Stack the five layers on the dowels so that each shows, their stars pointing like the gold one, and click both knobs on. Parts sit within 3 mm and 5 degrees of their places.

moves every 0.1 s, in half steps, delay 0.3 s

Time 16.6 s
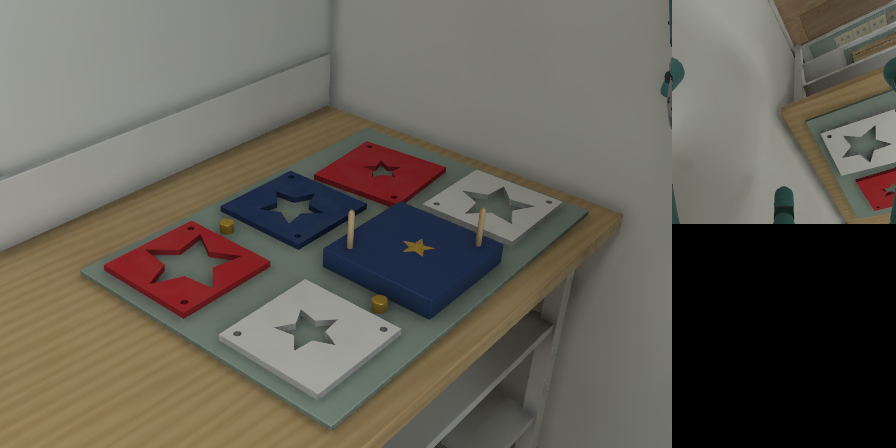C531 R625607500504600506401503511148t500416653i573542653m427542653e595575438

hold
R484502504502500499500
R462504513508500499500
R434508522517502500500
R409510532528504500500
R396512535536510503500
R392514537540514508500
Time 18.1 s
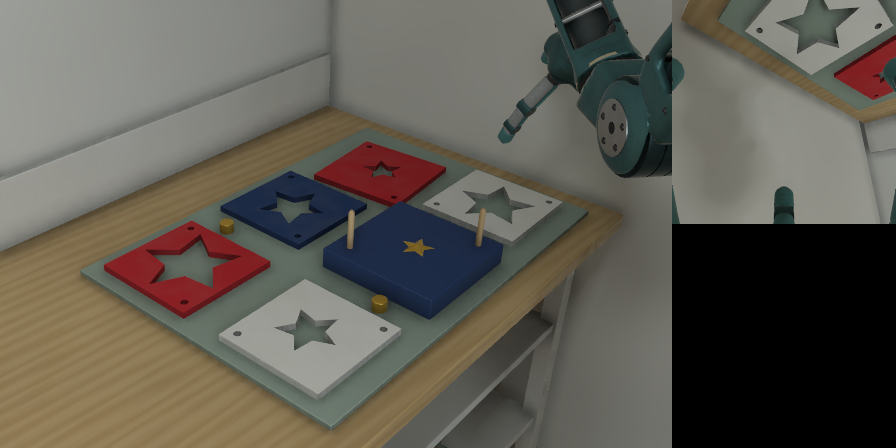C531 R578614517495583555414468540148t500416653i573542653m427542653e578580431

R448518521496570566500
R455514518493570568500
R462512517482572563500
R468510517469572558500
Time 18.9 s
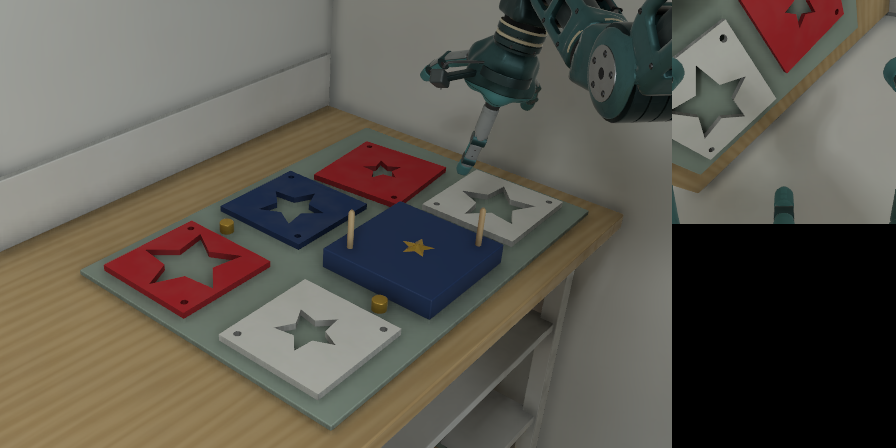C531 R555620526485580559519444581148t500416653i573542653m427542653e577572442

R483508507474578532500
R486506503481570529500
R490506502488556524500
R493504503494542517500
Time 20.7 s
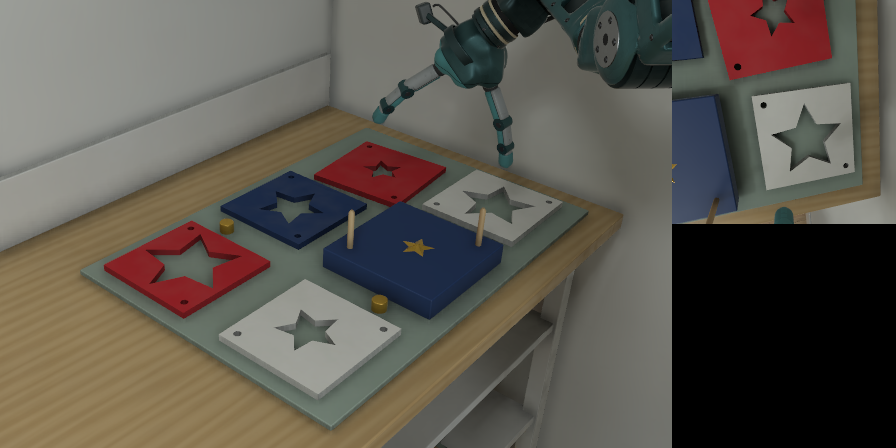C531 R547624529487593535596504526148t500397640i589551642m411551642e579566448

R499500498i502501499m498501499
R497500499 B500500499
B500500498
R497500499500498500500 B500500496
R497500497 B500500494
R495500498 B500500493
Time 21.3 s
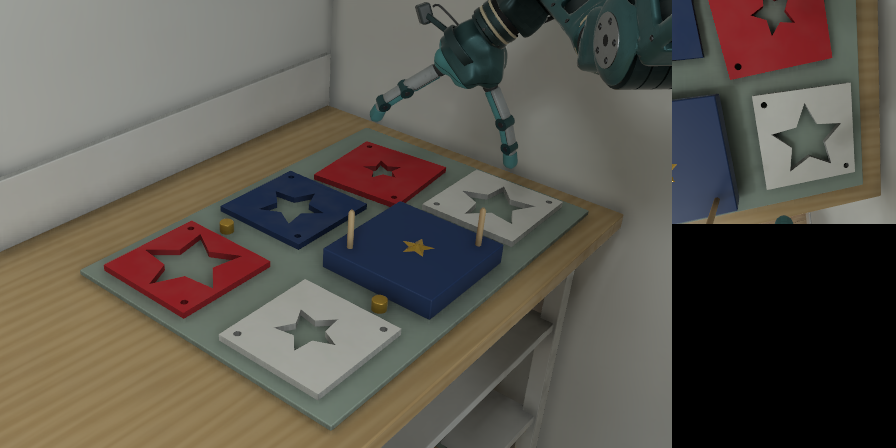C531 R547624529487593535596504526148t500392635i595555637m405555637e579566448

R490500497500498500500 B500500493
R487500494 B500500492
R484500493500498500500 B500500490
R482500492500496500500 B500500489
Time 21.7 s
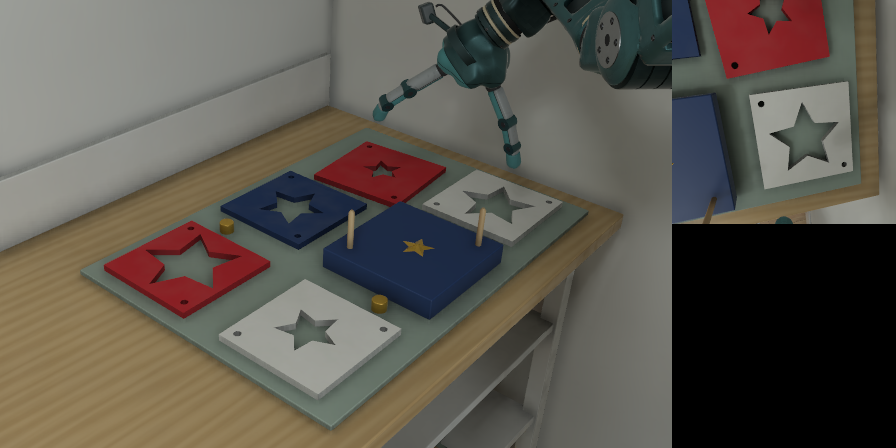C531 R548624529487593535597504526148t500392635i595555637m405555637e580566448

R480498493 B500500488
R477500492500496500500 B500500487
R477500490500496500500 B500500486
R474500489500494500500 B500500485
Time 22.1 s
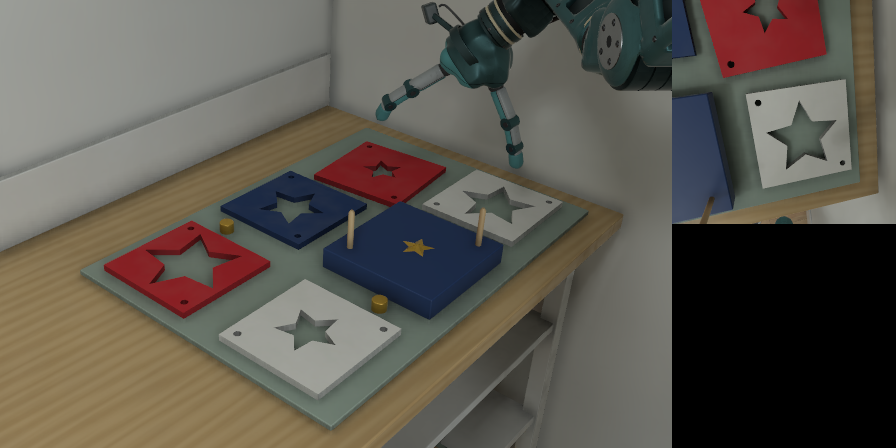C531 R549624530488593535597503525148t500392635i595555637m405555637e580567448

R470500488500494500500 B500500484
R468500489500494500500 B500500483
R467500487500494500500 B500500482
R464500486500492500500 B500500481
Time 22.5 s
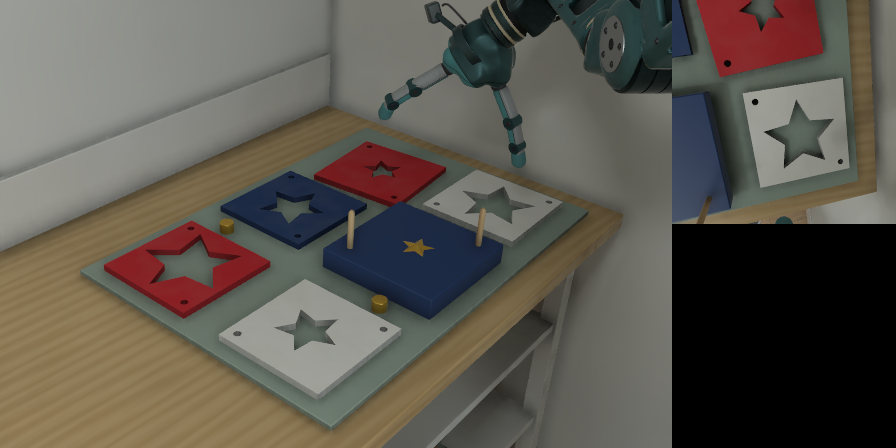C531 R550624530488593535597503524148t500392635i595555637m405555637e581567448

R464500486500492500500 B500500480
R462500487500492500500 B500500480
R459500484500492500500 B500500479
R457500483500492500500 B500500478
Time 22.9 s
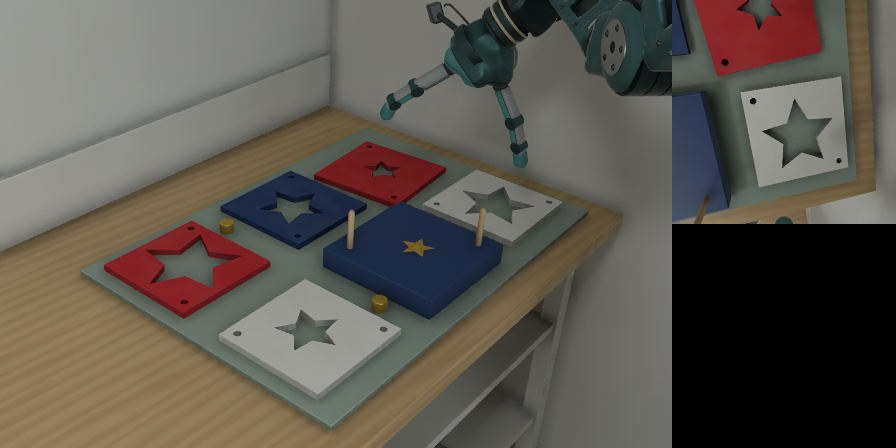C531 R551624530488593535597503524148t500392635i595555637m405555637e581568449

R455500484500492500500 B500500477
R455500484500492500500 B500500477
R452500483500492500500 B500500476
R451500481500490500500 B500500476
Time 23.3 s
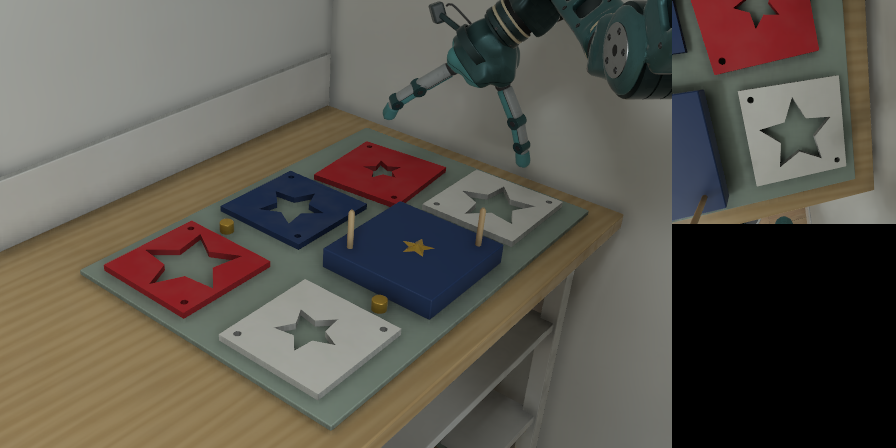C531 R552624531488593535597503524148t500392635i595555637m405555637e582569449

R449500481500490500500 B500500475
R448498482501490502500 B500500475
R448500482501490502500 B500500474
R447500480500490500500 B500500474
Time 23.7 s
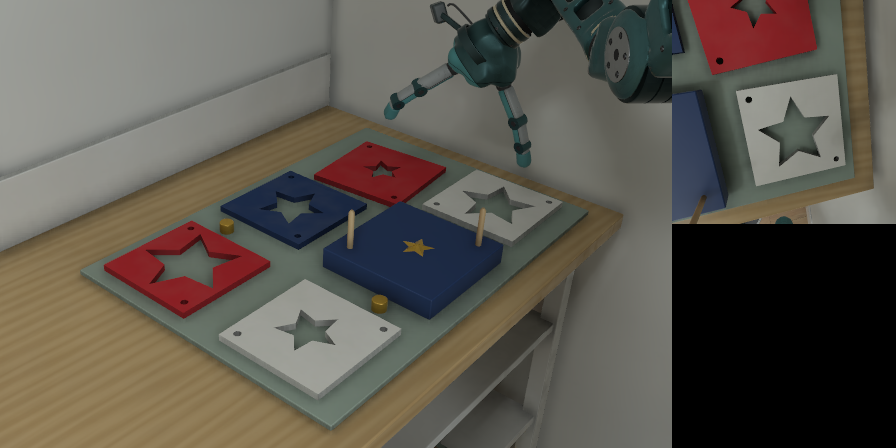C531 R552624531489593536597503523148t500392635i595555637m405555637e583570449

R447500480500490500500 B500500474
R444500479500490500500 B500500474
R444500479498488501500 B500500473
R444500479498488501500 B500500473
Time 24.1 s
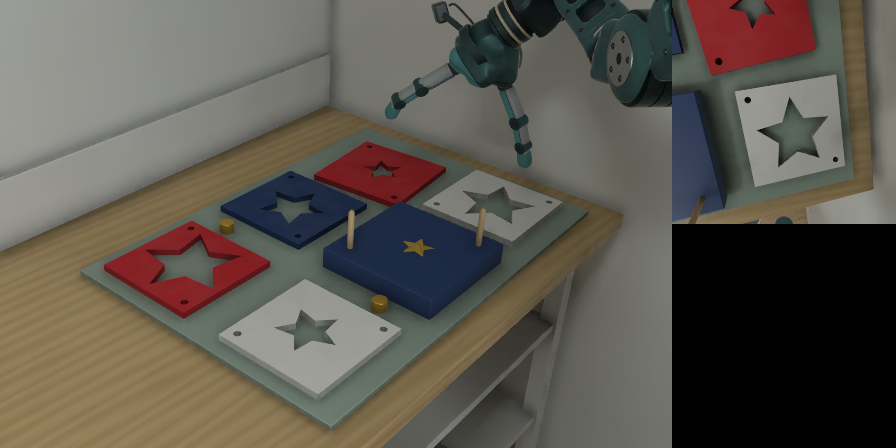C531 R552624531489593536597503523148t500392635i595555637m405555637e583571449

R445500481500490500500 B500500473
R444500477500490500500 B500500474
R444500479500490500500 B500500473
R442498480500488500500 B500500474
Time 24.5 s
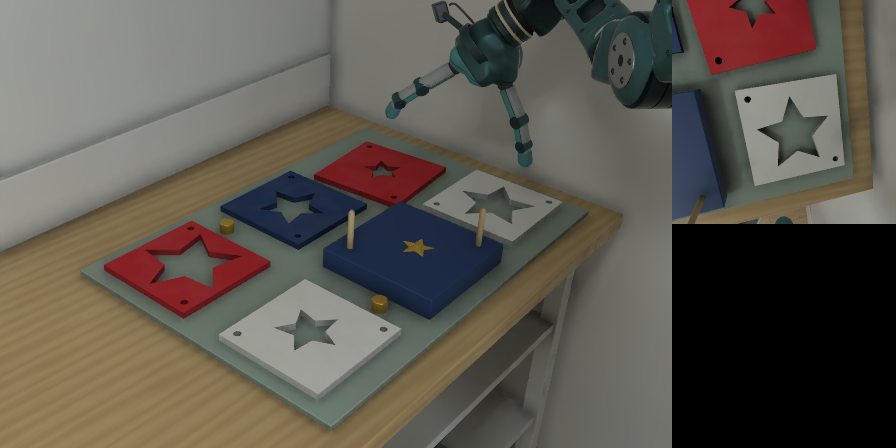C531 R552624531488593535597503523148t500392635i595555637m405555637e584571449

R442500480500488500500 B500500474
R444500479501488502500 B500500474
R444500479501490502500 B500500474
R444500479500490500500 B500500474
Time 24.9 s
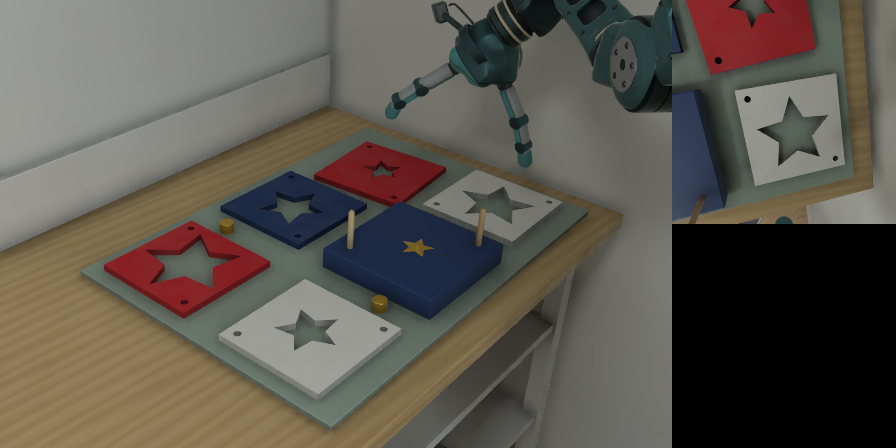C531 R552624531489593535597503523148t500392635i595555637m405555637e585572449

R444500479500490500500 B500500475
R447500480500490500500 B500500476
R447500480500490500500 B500500476
R447500480500490500500 B500500477
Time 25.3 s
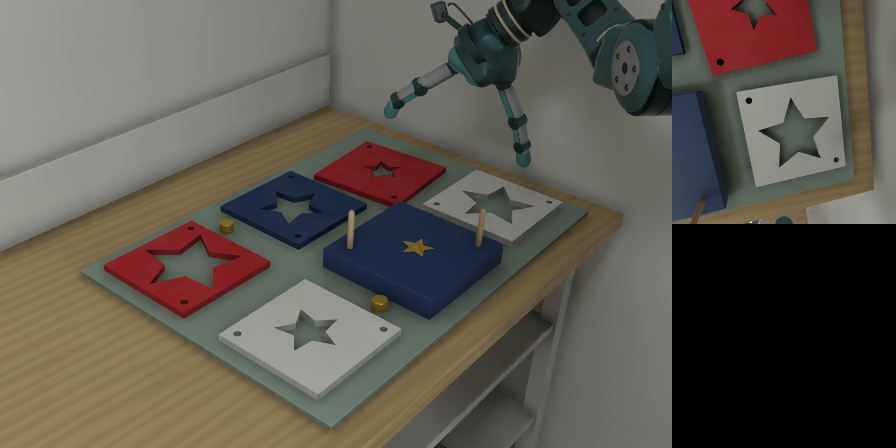C531 R552624531488593536597503523148t500392635i595555637m405555637e585573449

R449500481498490501500 B500500477
R452498483500490500500 B500500478
R452498483500490500500 B500500478
R452500483501490502500 B500500479
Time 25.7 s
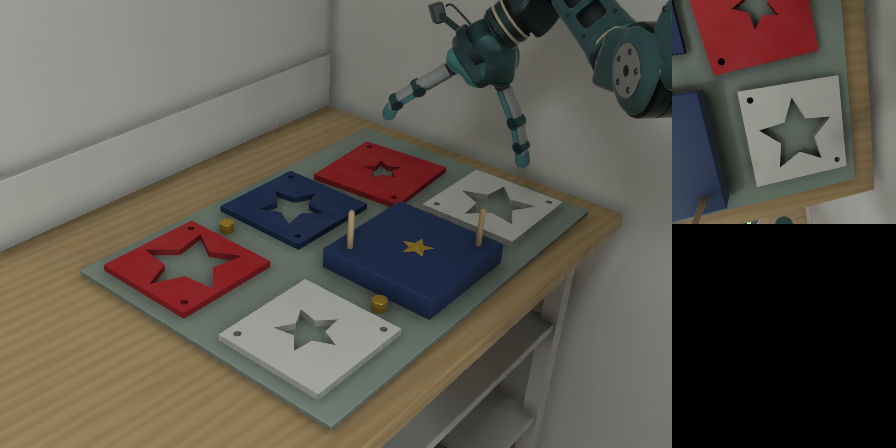C531 R551624531489593536597503523148t500392635i595555637m405555637e586574449

R452500483501490502500 B500500480
R455500484500492500500 B500500481
R457500485500492500500 B500500482
R459500484500492500500 B500500483
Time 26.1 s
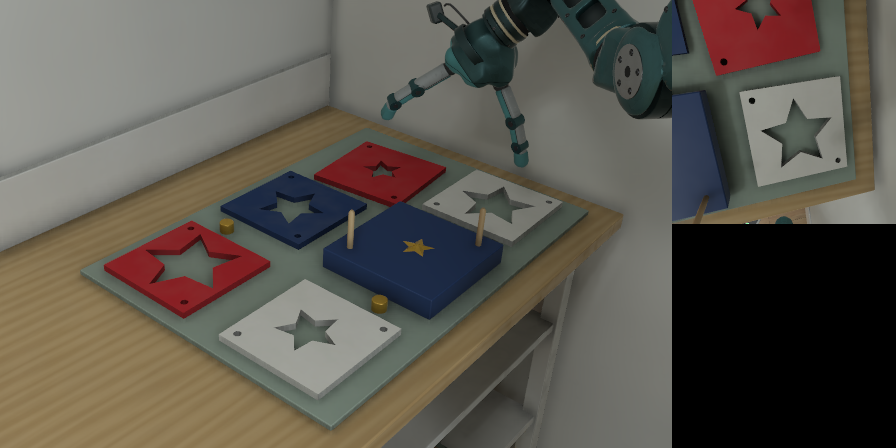C531 R551624530488593536597503524148t500392635i595555637m405555637e586574449

R462500485500492500500 B500500484
R464500484498494501500 B500500485
R467500487498494501500 B500500486
R467500487500494500500 B500500487
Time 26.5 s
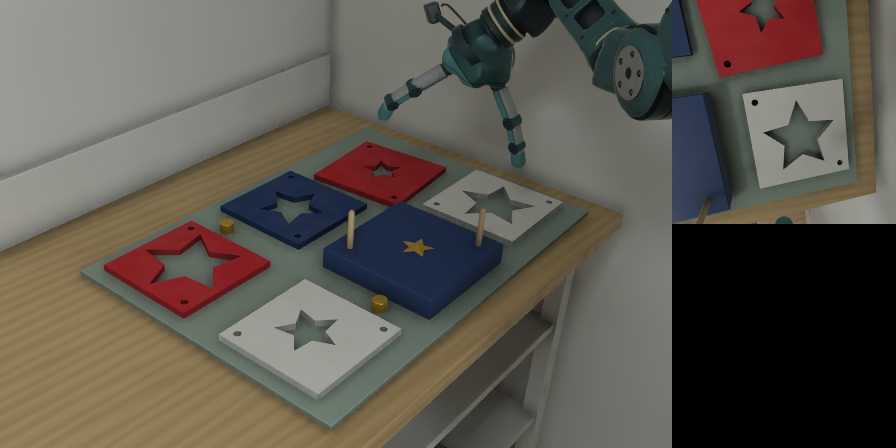C531 R550624530488593536597503525148t500392635i595555637m405555637e586574449

R470500488500494500500 B500500488
R472500490500494500500 B500500488
R475500491500494500500 B500500490
R477500492 B500500491
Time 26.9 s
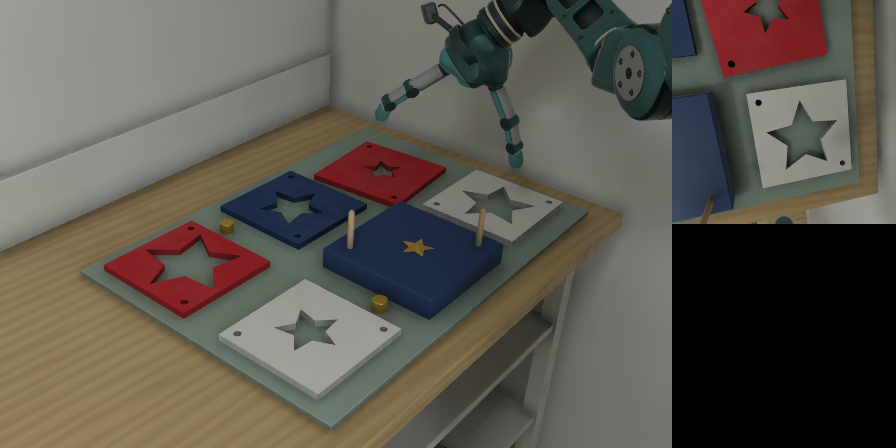C531 R549624530488593535597503525148t500392635i595555637m405555637e586574449

R477500492500496500500 B500500493
R479500491500496500500 B500500493
R482500492500496500500 B500500495
R487500494 B500500496
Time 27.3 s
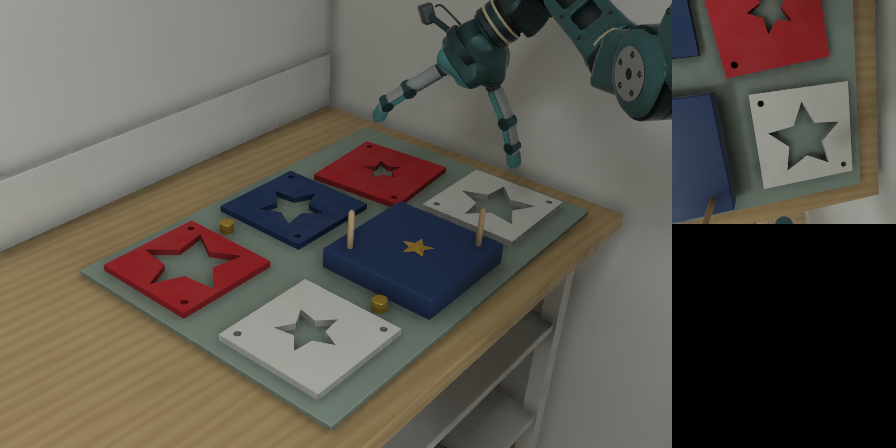C531 R548624529488593535596503526148t500392635i595555637m405555637e586574449

R488498496501498502500 B500500497
R490500497
R506500500500500500500
R513500499 B501500500
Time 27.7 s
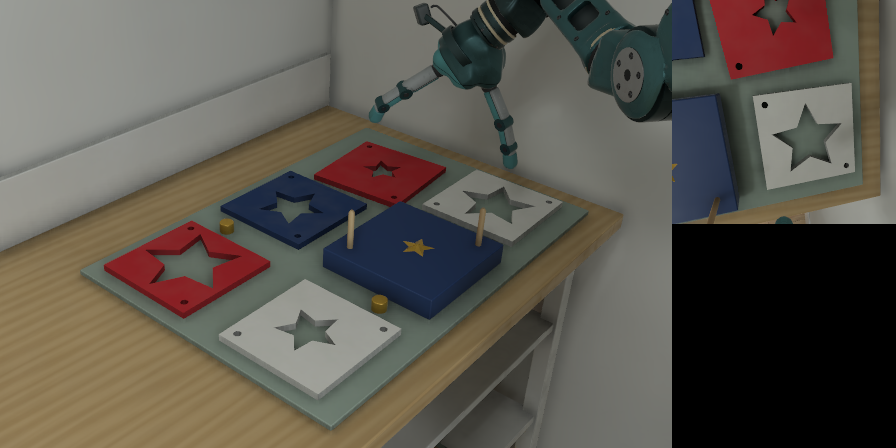C531 R546624529487593535596503527148t500392635i595555637m405555637e586574449

R509500496 B503500501
R503500492 B505500501
R502500488 B507500501
R503500486 B508500500
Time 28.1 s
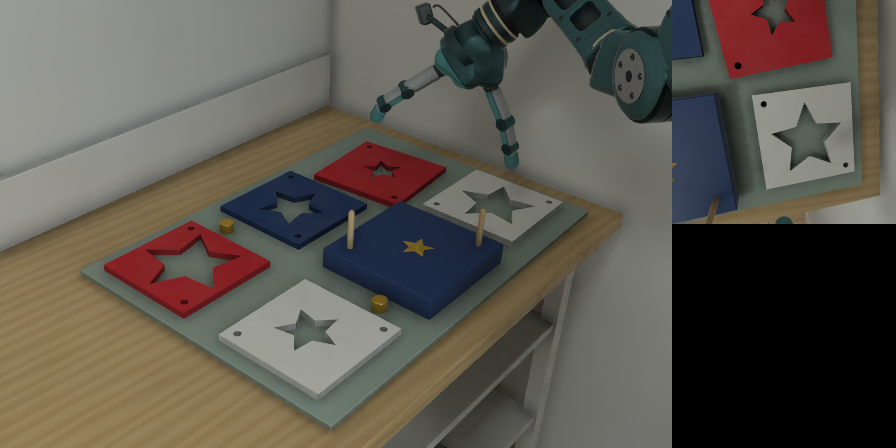C531 R547624529487593535596503527148t500392635i595555637m405555637e586575449

R506502483 B509500500
R509502479 B511500500
R510500477 B513500500
R510500477 B514500500
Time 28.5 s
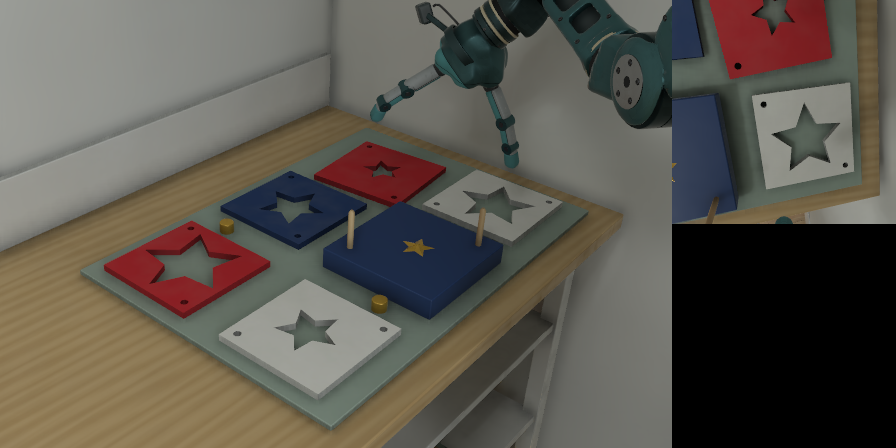C531 R547623529487593535596503527148t500392635i595555637m405555637e586576449

R509502475 B514500500
R509500473 B515500500
R510500470 B516500500
R512500470 B517500500
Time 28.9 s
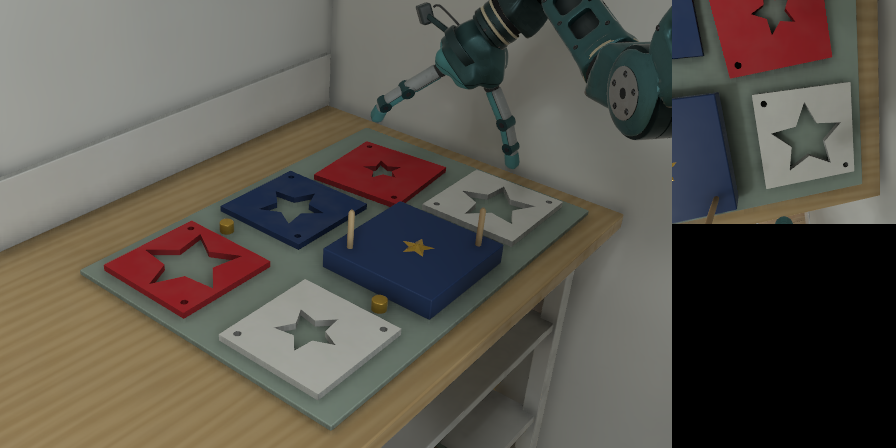C531 R547624529487593535596503527148t500392635i595555637m405555637e585580449

R513500469 B517500500
R513500467 B518500500
R513502467 B518500501
R511500468 B518500501
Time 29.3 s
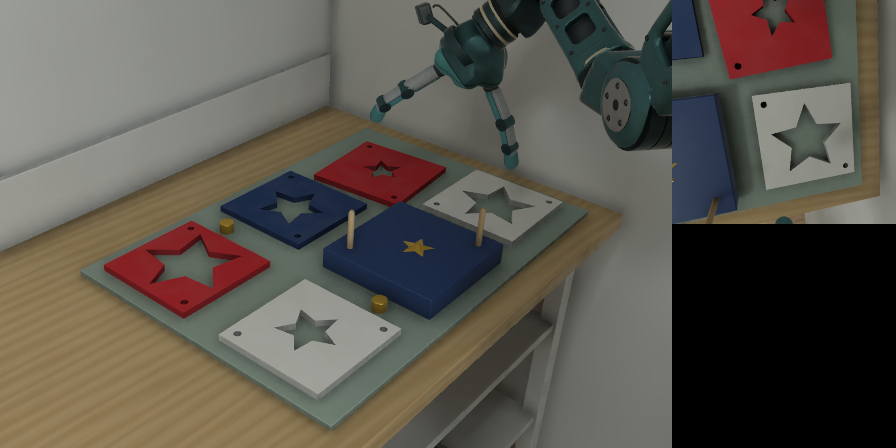C531 R547624529487593535596503527148t500392635i595555637m405555637e585583450

R511500468 B517500500
R511500468 B517500500
R510500470 B516500500
R510500472 B515500500
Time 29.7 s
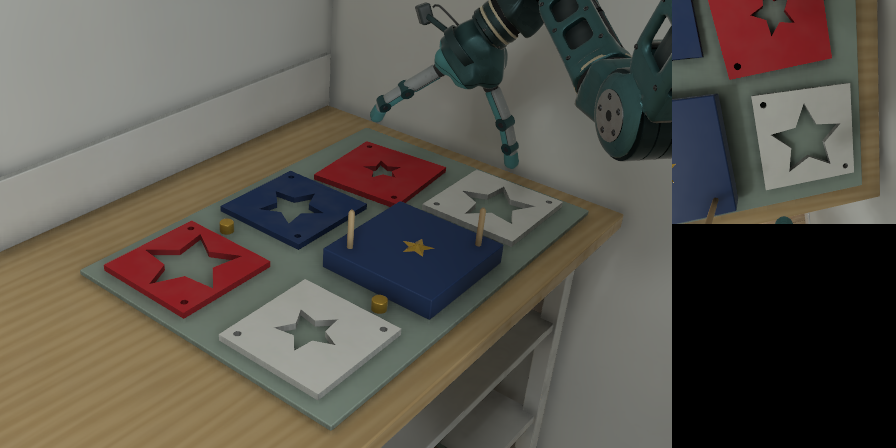C531 R547624529487593535596503527148t500392635i595555637m405555637e584586451

R510502472 B514500500
R509500475 B514500500
R508500477 B513500500
R507500480 B511500500
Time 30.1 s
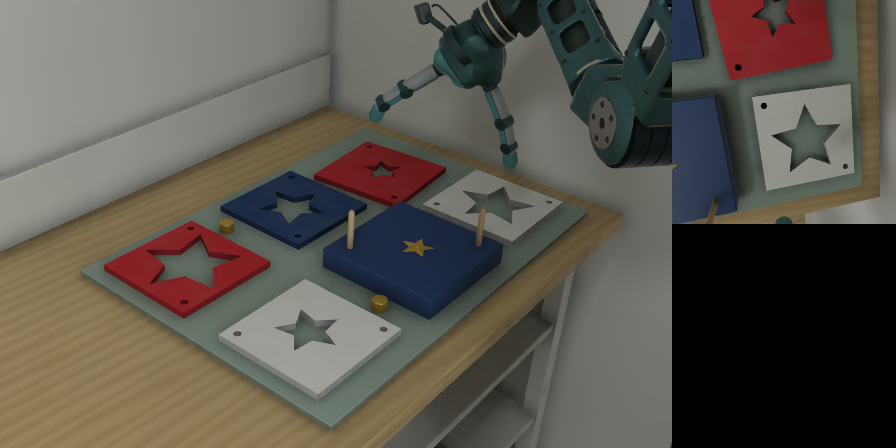C531 R546624529487593535596503527148t500392635i595555637m405555637e583588451

R508500482 B510500500
R507500484 B508500500
R506498487 B507500500
R503500490 B505500500
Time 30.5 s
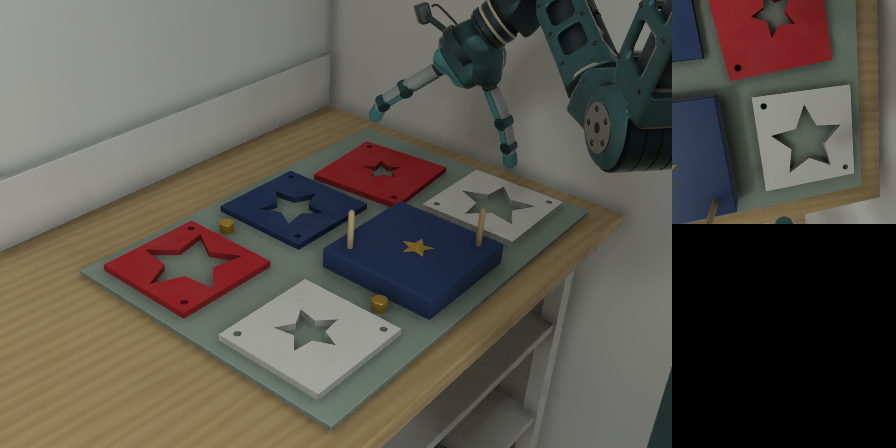C531 R546624529487593535596503527148t500392635i595555637m405555637e582590451

R501500493 B504500500
R501500497
hold
hold
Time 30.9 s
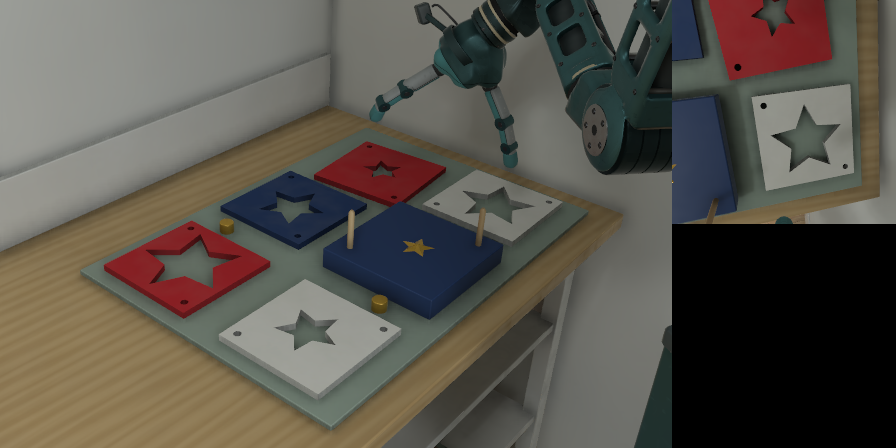C531 R547624529487593535596503527148t500392635i595555637m405555637e582590452

R488510513491516504500t500501501i499499501m502499501
R476524531481536507500t500505505i495497503m505497503
R462536550476556510500m505497503
R453544560475568512500t500504503m504498502
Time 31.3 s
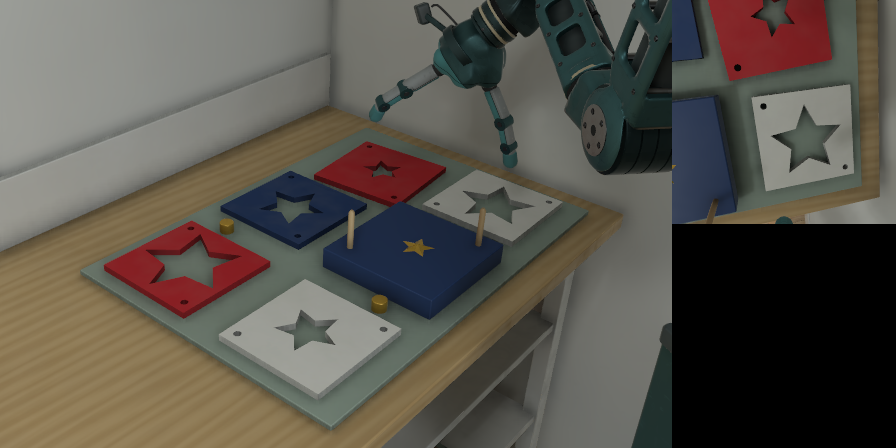C531 R547624529487593535596503527148t500392635i595555637m405555637e582591452

R449548566478576515500t500503502i497498503m504498503
R448548564483578516500t500510505i487493508m514492508
R457540554479568506500t500502501i497499502m503498502
R466530544473552498500t500498499i501501498m498501498
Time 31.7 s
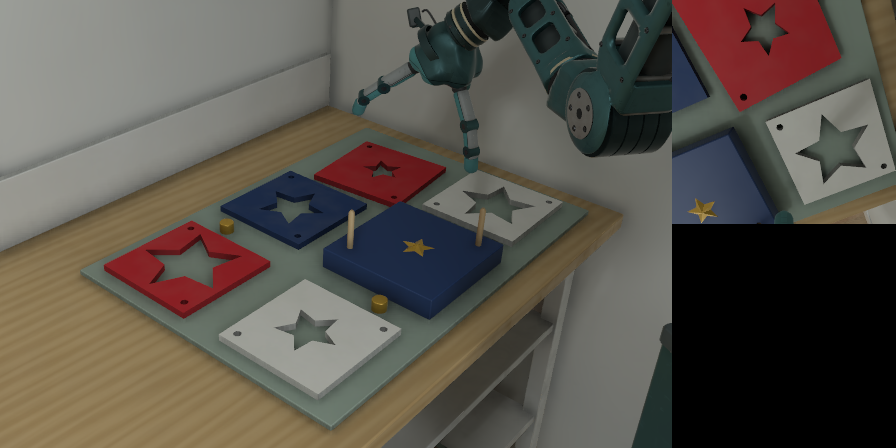C531 R540630538492597524599511491148t500397640i590552640m410552640e578588459

R477518533474534493500
R486512519478520494500
R495506509488510496500
hold
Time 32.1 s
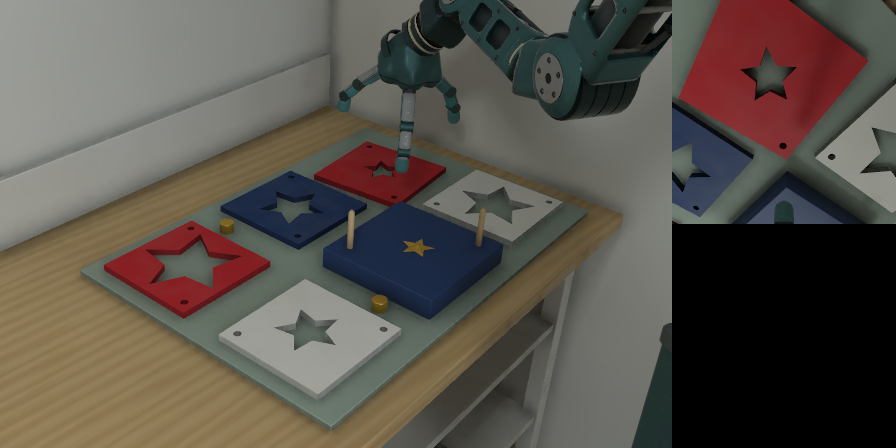C531 R532638548495599513585511448148t500402643i584548645m417548645e571582471

hold
hold
hold
R498510501e498510501
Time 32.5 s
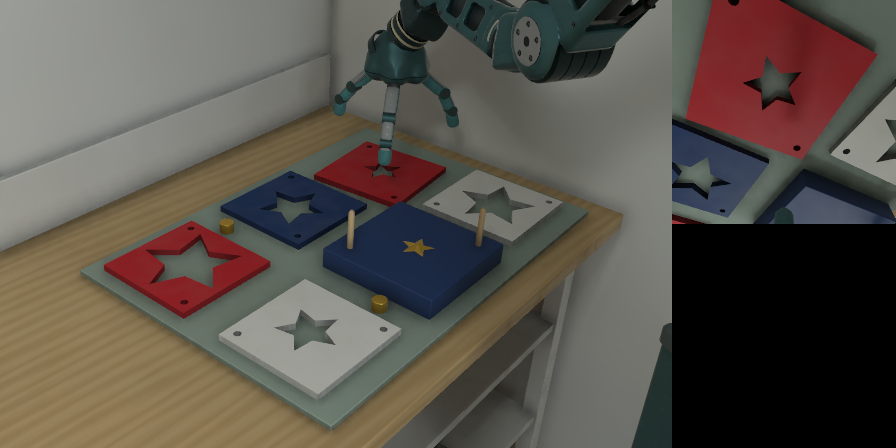C531 R529641551500600499577500437148t500398641i588551641m412551641e567577479

R498526501e498524501
R500536500e498538501
R500534500e500538500
R500522500e500524500
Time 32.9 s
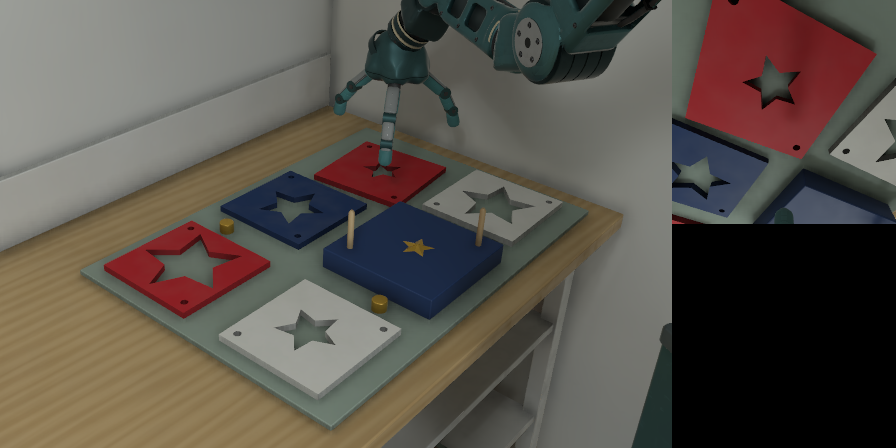C531 R529641551500600500577500437148t500398641i588551641m412551641e567577478

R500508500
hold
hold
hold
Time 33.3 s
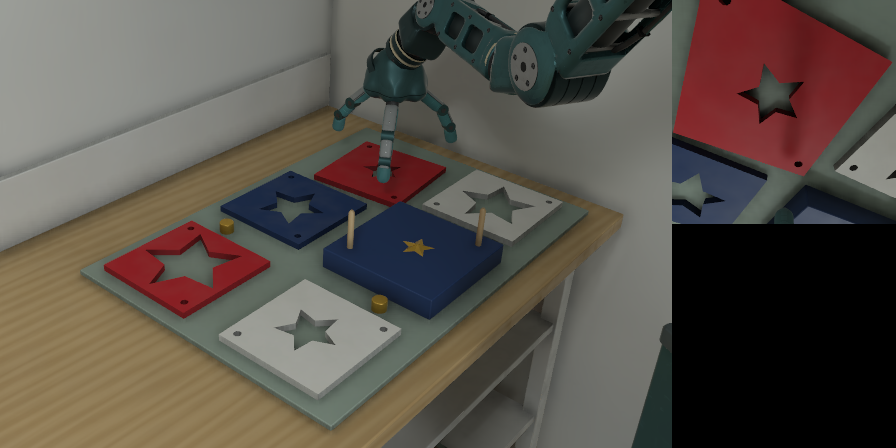C531 R529648551500600500578500437148t500398641i588551641m412551641e567584478

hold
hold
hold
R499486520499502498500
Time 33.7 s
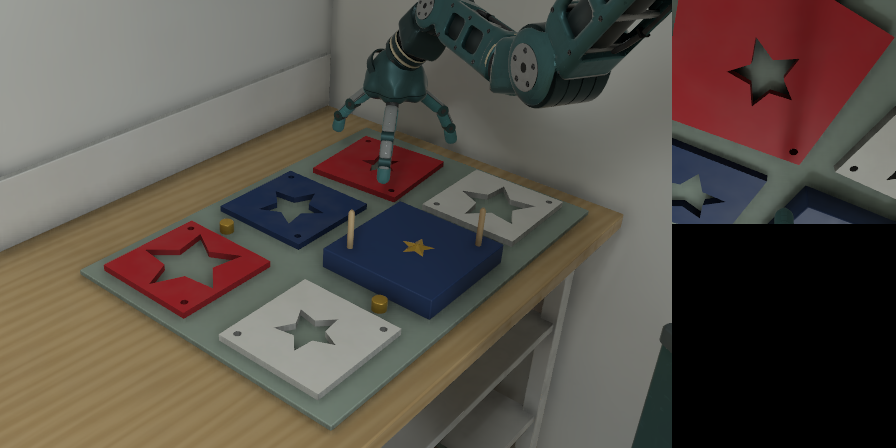C531 R529648551500600500578500437148t500398641i588551641m412551641e567584478

R497472540
R495466547500502500500
R498474538500502500500
R500486522
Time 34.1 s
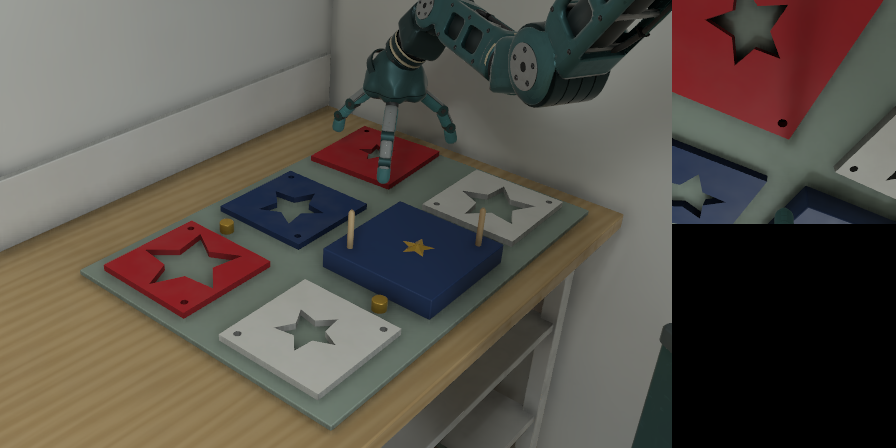C531 R529647552500600500577500437148t500398641i588551641m412551641e567583480

R500494506
hold
R499500498
hold
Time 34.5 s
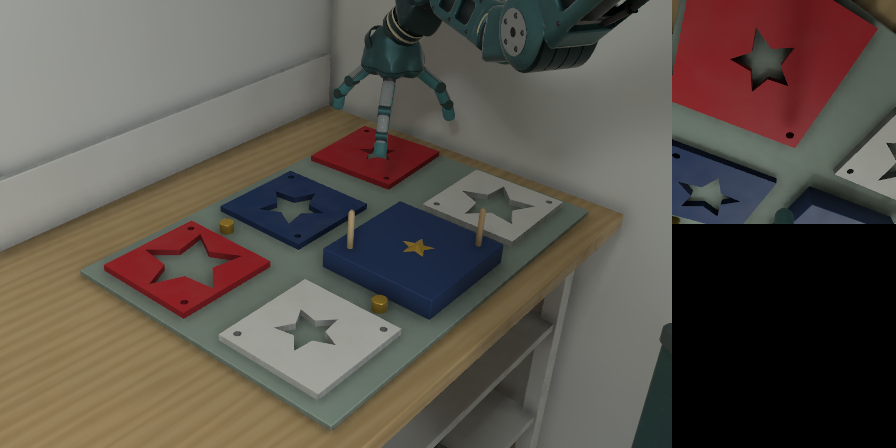C531 R529642560500600500576500435148t500398641i588551641m412551641e565577487

R498510501e499512498
R500524500e499526498
R500534500e501536497
R500530500e502532499
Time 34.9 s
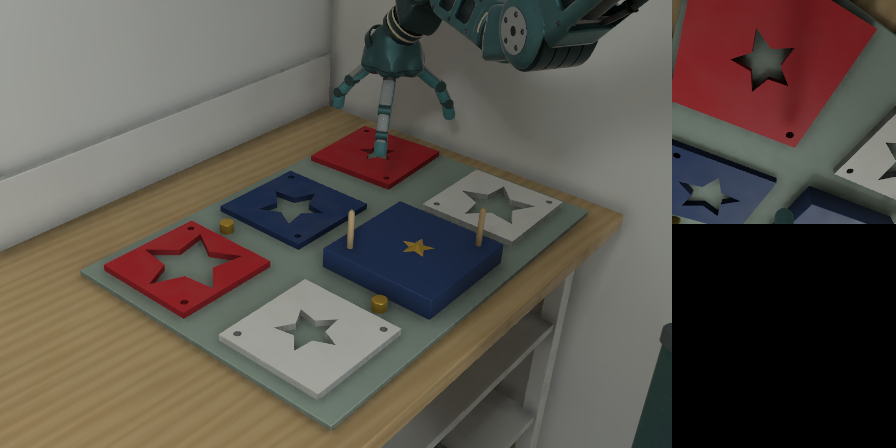C531 R529642560500600500576500435148t500398641i588551641m412551641e565577487

R500516500
hold
hold
R499486513500502500500
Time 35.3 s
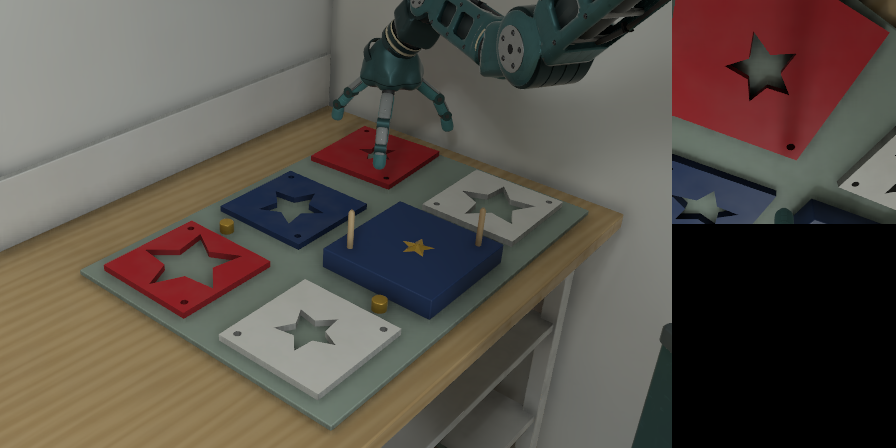C531 R528647560500600500576500436148t500398641i588551641m412551641e565583487

R498470527
R496466534
R498474527500502500500
R498484516
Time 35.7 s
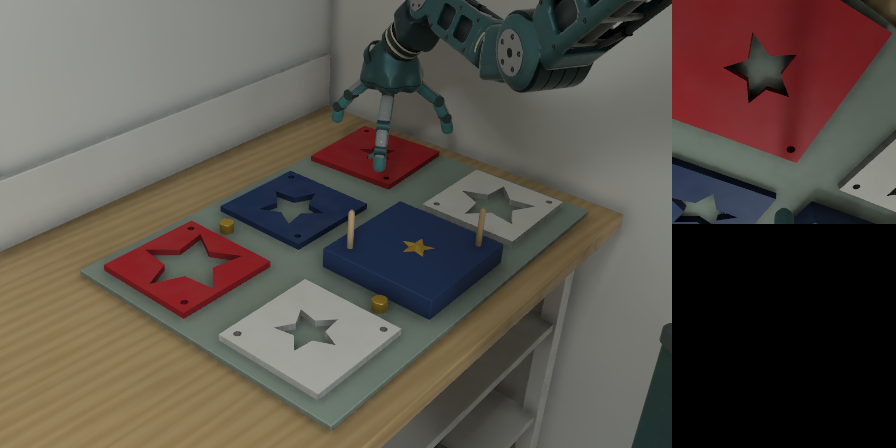C531 R529648560500600500576500435148t500398641i588551641m412551641e564582488

hold
hold
hold
R500504500
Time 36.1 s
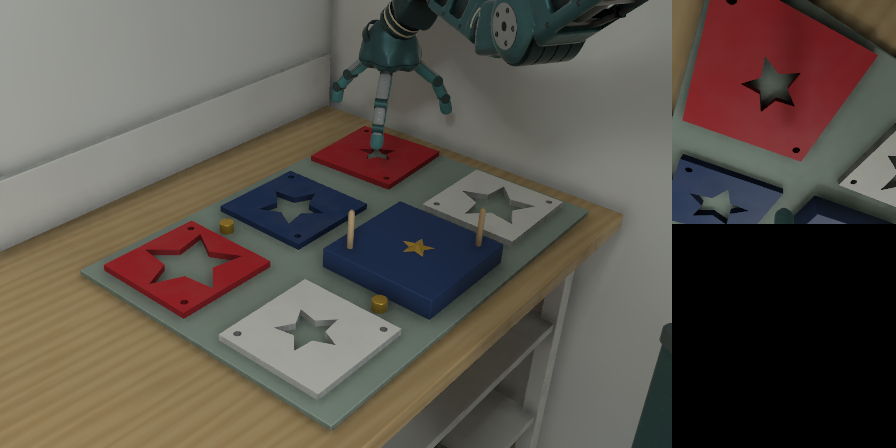C531 R528642566500600500575500434148t500398641i588551641m412551641e563577492

R500516500e501520497
R500530500e501536497
R501536497e501540497
R500522500e502526499
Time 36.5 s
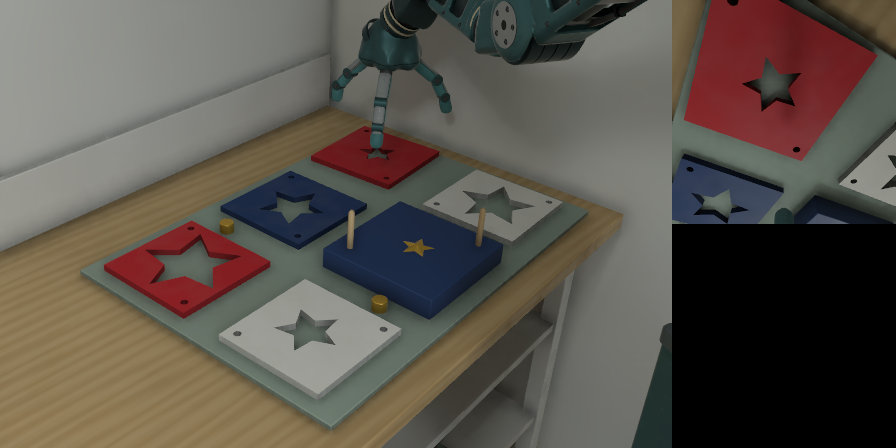C531 R528642566500600500575500434148t500398641i588551641m412551641e563577492

hold
hold
R500500500
hold
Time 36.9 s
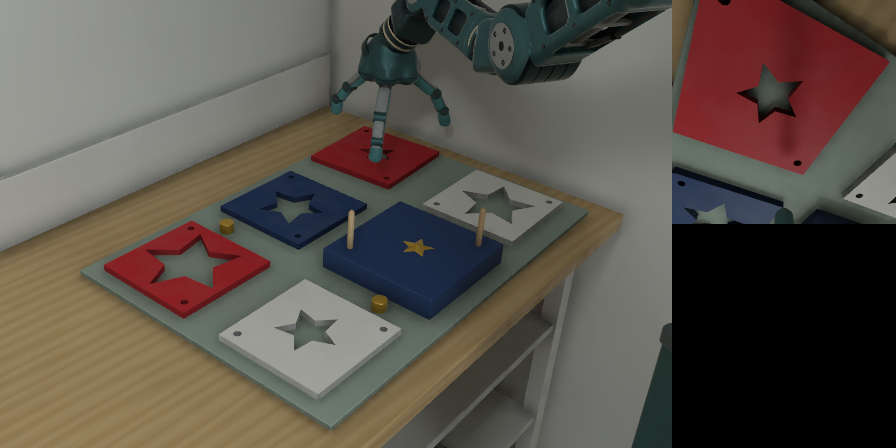C531 R528648566500600500575500434148t500398641i588551641m412551641e563583492

hold
R500512500
R500524500
R500534500
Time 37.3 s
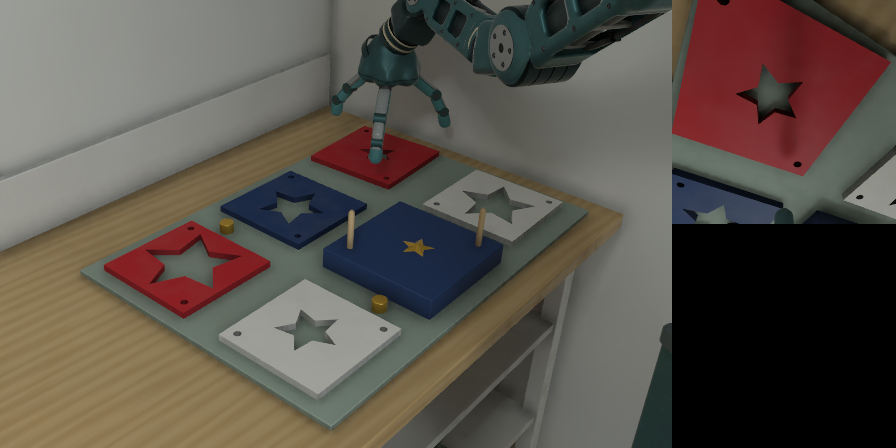C531 R528648566500600500575500434148t500398641i588551641m412551641e563584492

R500538500
R500536500
R501528502
R501516502501500502500
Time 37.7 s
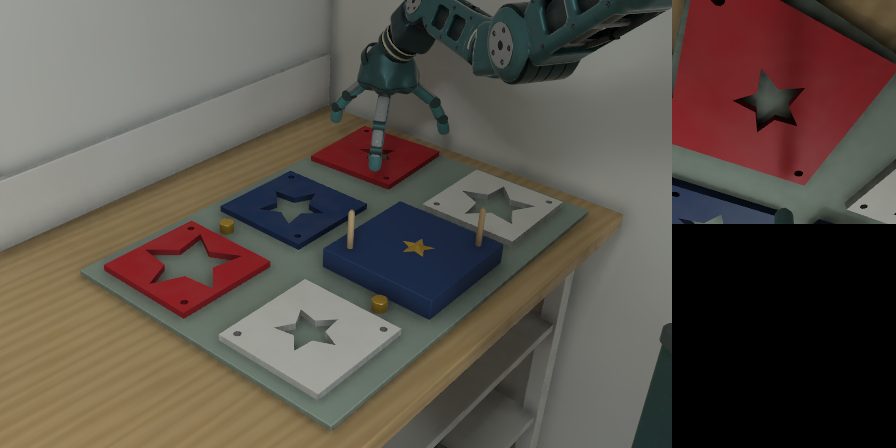C531 R528652566500600500575500434148t500398641i588551641m412551641e563583493

hold
R500500500
hold
Rt500504503i498499502m502499502
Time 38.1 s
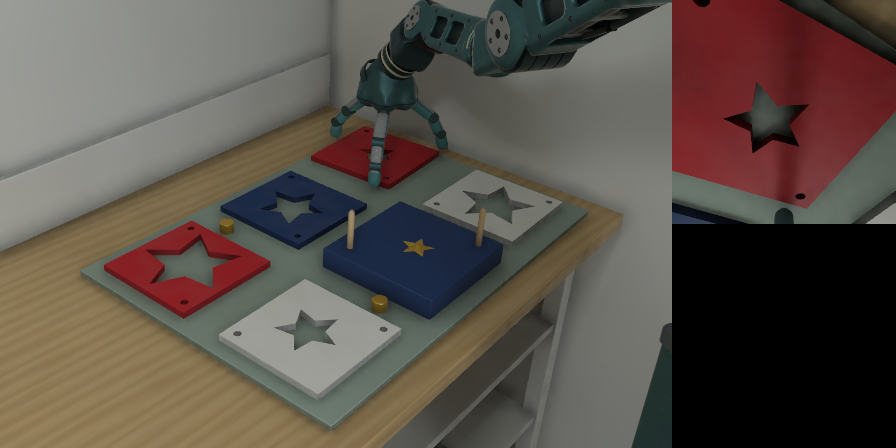C531 R528658566500600500575500434148t500398641i588551641m412551641e562580495

Rt500509507i493496506m507496506
Rt500512508i490494508m510494508
Rt500511507i489494508m510494508
hold
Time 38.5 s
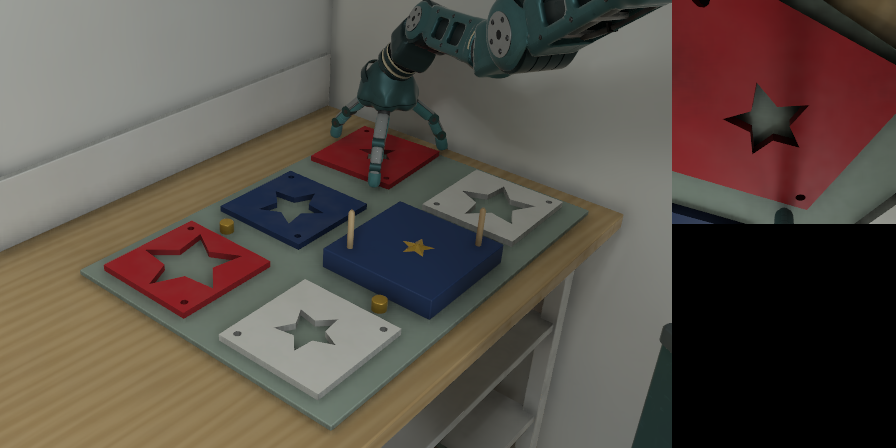C531 R528658566500600500575500434148t500400642i588551641m413550642e563581495

Rt500500499i497498501m504498501
Rt500503500i493496503m508495503
Rt500506501i489494504m512493504
hold
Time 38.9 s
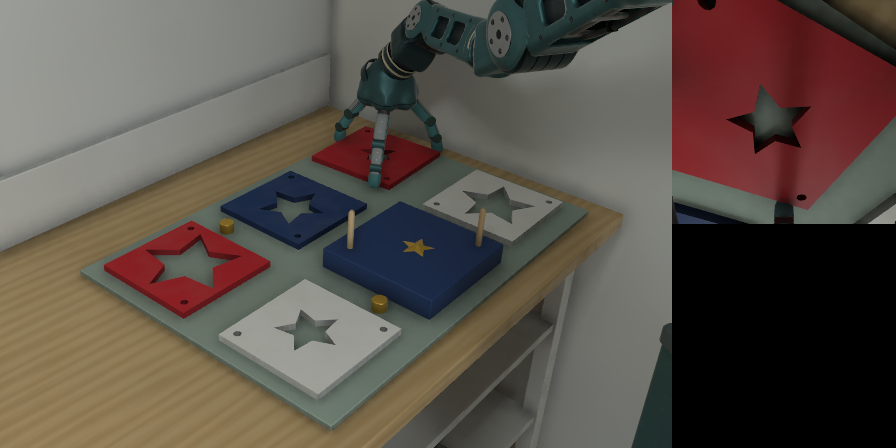C531 R528657566500600500575500434148t500408648i582547647m418547647e563580495

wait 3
R500492500e500490500
R500478500e500476500
R500460500e499464498
R500446500e500462496
